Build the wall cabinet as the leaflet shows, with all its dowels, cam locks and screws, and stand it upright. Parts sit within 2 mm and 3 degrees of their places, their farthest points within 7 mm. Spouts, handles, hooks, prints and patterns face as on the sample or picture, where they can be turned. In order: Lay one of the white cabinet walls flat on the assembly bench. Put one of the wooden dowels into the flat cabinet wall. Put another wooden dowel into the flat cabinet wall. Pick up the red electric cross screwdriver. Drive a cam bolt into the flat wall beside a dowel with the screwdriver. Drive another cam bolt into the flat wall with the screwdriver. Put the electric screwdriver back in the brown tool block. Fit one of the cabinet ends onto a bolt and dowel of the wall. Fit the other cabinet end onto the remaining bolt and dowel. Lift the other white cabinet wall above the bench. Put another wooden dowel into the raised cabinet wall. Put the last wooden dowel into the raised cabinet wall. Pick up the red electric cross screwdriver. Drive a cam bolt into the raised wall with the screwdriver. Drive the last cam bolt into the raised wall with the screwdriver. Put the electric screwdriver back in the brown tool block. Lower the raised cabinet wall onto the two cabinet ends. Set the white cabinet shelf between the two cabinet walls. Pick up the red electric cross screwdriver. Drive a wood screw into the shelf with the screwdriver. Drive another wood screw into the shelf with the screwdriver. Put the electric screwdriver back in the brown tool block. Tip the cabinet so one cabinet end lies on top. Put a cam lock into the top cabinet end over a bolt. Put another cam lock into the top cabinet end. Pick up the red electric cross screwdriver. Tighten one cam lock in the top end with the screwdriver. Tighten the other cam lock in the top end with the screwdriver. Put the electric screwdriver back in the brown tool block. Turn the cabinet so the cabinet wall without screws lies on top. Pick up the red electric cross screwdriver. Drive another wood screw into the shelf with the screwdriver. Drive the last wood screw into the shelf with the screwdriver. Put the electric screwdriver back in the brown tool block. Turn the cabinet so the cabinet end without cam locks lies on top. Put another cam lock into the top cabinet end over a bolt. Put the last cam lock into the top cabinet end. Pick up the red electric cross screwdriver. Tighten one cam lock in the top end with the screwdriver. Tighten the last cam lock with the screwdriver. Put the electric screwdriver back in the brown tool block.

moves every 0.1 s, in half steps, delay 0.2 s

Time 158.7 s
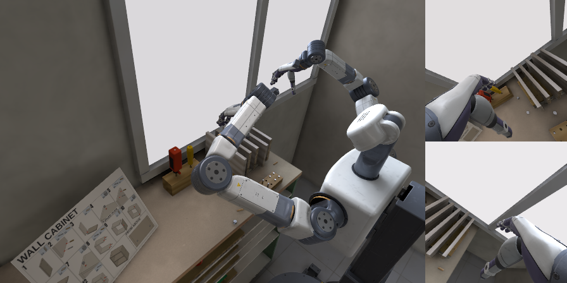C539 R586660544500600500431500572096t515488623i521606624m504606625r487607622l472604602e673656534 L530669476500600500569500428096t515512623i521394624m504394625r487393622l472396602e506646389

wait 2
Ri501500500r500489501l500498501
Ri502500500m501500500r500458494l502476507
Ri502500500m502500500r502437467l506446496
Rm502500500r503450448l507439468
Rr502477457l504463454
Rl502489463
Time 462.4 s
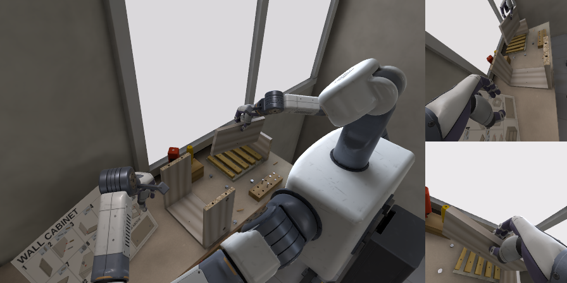C539 R538686501483599502442489581010t515534624i523560625m506560625r490543556l478542551e643652487 L458678392501600500489500401036t515479624i524427626m507427625r490460566l478461559e465653291

R489470468503460503500e514478501
R487470466504460505500e511480501
R487472466504458505500e508484501
R487472466504458505500e504488502
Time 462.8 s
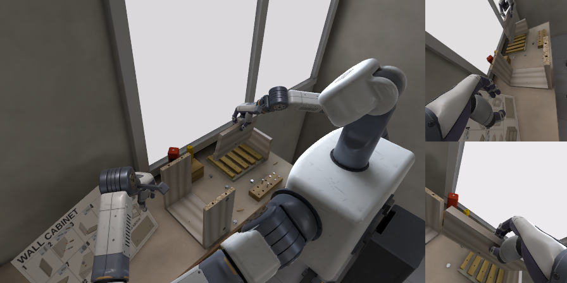C539 R535681494481598499422486561010t515534624i523560625m506560625r490543556l478542551e646649486 L458678392501600500489500401036t515479624i524427626m507427625r490460566l478461559e465653291

R487472466502458506500e501490502
R487472466504458505500e497492503
R487472466503458503500e491492505
R487472466503460503500
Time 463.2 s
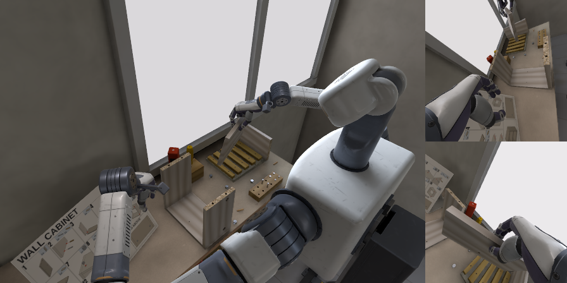C539 R533676487479598496409482537010t515534624i523560625m506560625r490543556l478542551e647646487 L458678392501600500489500401036t515479624i524427626m507427625r490460566l478461559e465653291

R487472466504458505500
R486472467504458505500
R486470467504458505500
R487470466504458505500
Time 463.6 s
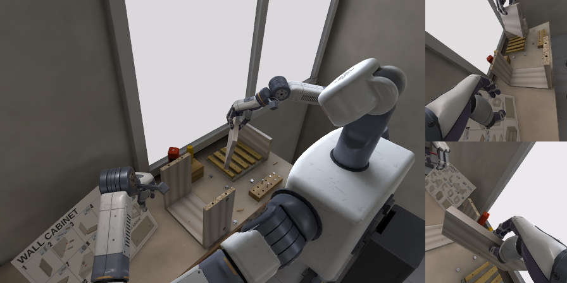C539 R530670480478597492403479509010t515534624i523560625m506560625r490543556l478542551e645645488 L458678392501600500489500401036t515479624i524427626m507427625r490460566l478461559e465653291

R487472466504458505500
R487474466503460503500
R486472467503458503500
R486472467504458505500
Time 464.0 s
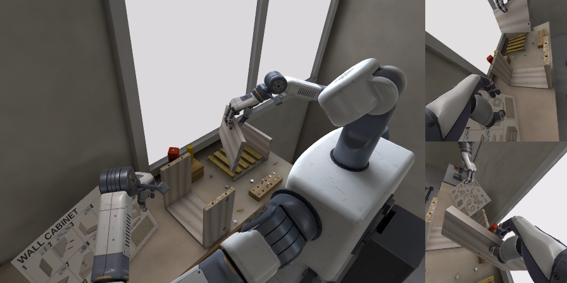C539 R527665474478597489405476481010t515534624i523560625m507560625r490543556l478542551e639646489 L458678392501600500489500401036t515479624i524427626m507427625r490460566l478461559e465653291

R485474466502458506500
R484476462501460507500
R480484460496464514500
R474494456490468519500
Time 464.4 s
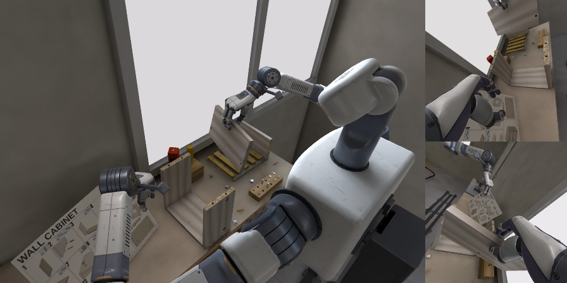C539 R524660467479597485415475454010t515534624i523560625m507560625r490543556l478542551e630647491 L458678392500600500489500401036t515479624i524427626m507427625r490460566l478461559e465653291

R470510457482476525500e477540491
R468520462477484529500
R468532464473492530500
R467536467472498532500
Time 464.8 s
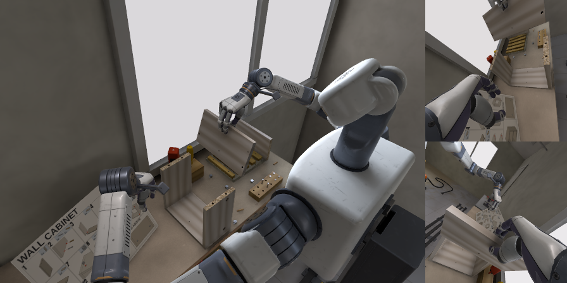C539 R519659459472592474431462439010t515535624i523560625m507560625r490543556l478542551e623653490 L458678392501600500489500401036t515479624i524427626m507427625r490460566l478461559e465653291

R469538469472500532500
R469538469472500532500t502525490m499486493
R467538467470500530500
R466538466470500530500
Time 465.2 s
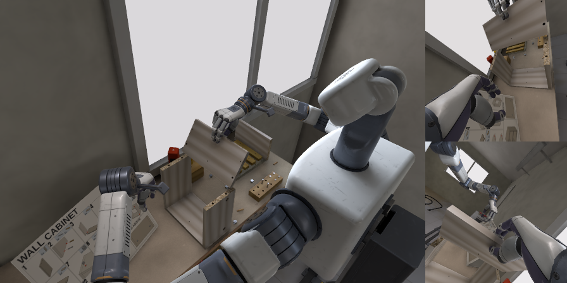C539 R512665451456579457443438445010t515535624i523560625m507560626r490543556l478542551e622666485 L458678392501600500489500401036t515479624i524427626m507427625r490460566l478461559e465653291

R469536469472502529500
R473532473475502526500
R484518484484500516500
hold
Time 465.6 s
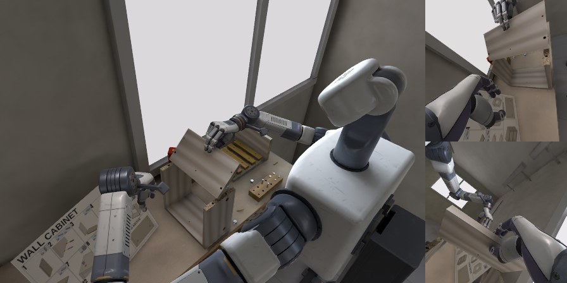C539 R505672445442558444458419460010t515535624i523560625m507560626r490543556l478542551e619683474 L458678392501600500489500401036t515479624i524427626m507427625r490460566l478461559e465653291

R502498499498500501500
hold
hold
R498524494492500509500e496522477
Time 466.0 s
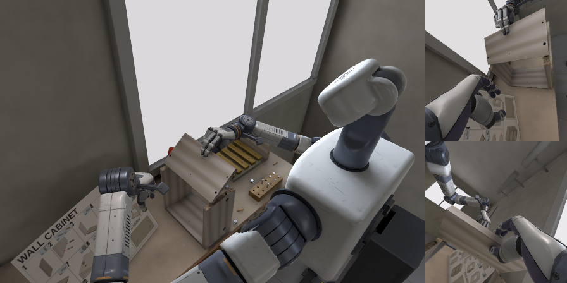C539 R502675442438550440463414465010t515535624i523560625m507560626r490543556l478542551e617689469 L458678392501600500489500401036t515479624i524427626m507427625r490460566l478461559e465653291

R494550490484500518500e492544450
R498564494478500524500
R505558503478500526500
R511552509475500526500
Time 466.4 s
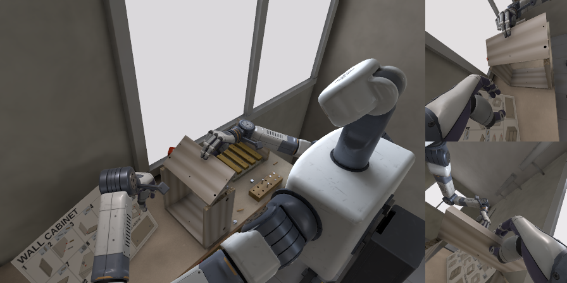C539 R502679441435544438468410470010t515535624i523560625m507560626r490543556l478542551e617693464 L458678392501600500489500401036t515479624i524427626m507427625r490460566l478461559e465653291

R509546508475500526500t503525490
R506536508480500522500e471530443
R505530503483500517500e473524452
R503522500487500513500e478516464
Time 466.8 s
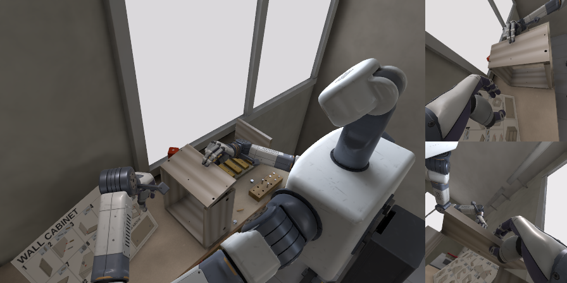C539 R503688443429521433485402485010t515534624i523559625m507559625r490543556l478542551e613702451 L458678392501600500489500401036t515479624i524427626m507427625r490460566l478461559e465653291

R502518499489500512500
R501516502491500511500
R501516502491500511500
R501510502
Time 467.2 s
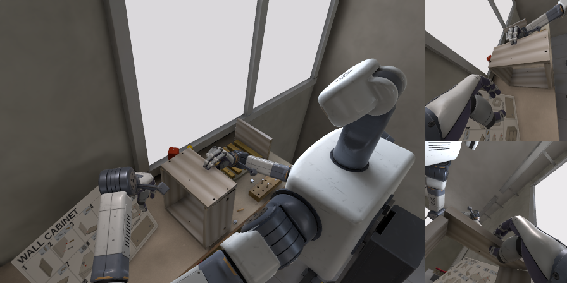C539 R504693443427506432496400495010t515534624i523559625m507559625r490543556l478542551e608706443 L458678392501600500489500401036t515479624i524427626m507427625r490460566l478461559e465653291

R500504500497500503500
hold
hold
hold
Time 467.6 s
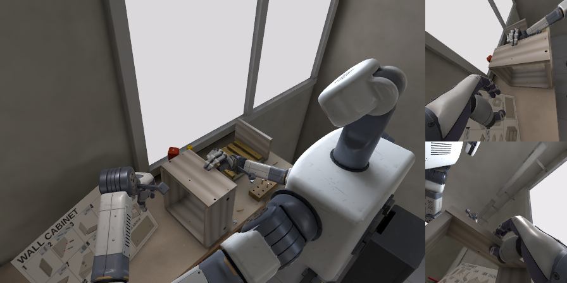C539 R504695443427500431501400500010t515534624i523559625m507559625r490543556l478542551e606706441 L458678392500600500489500401036t515479624i524427626m507427625r490460566l478461559e465653291

R500500500500500500500
hold
hold
hold
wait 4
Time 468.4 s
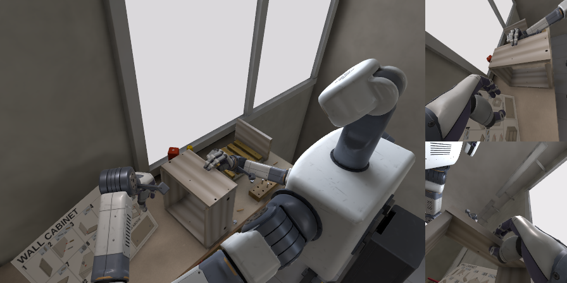C539 R504695443427499431501400500010t515534624i523559625m507559625r490543556l478542551e606706441 L458678392501600500489500401036t515479624i524427626m507427625r490460566l478461559e465653291

Rt503518493i499492497m499490495
R500502500t501505499i500498500m500497499
Rt500499500i500501500m500501500
Rt500497500i500503500m500503500
Rt500494500i500505500m500505500r500500501
R503500503t500485499i500515499m500515499r500499502l500499501
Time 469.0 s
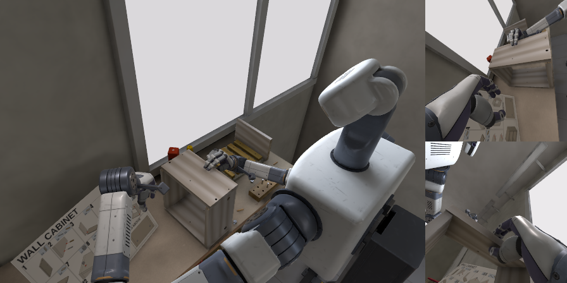C539 R504695443427499431501400500014t515533624i523561625m507561626r490543556l478542551e606706441 L458678392500600500489500401036t515479624i524427626m507427625r490460566l478461559e465653291

R524500522t500488500i500513500m500513500r500498506l501498505
R544498544i500507500m499507500r500499504l500499504
R552500550t500498500l500499503e524500504
R545500541r500498503l501498503e513504494
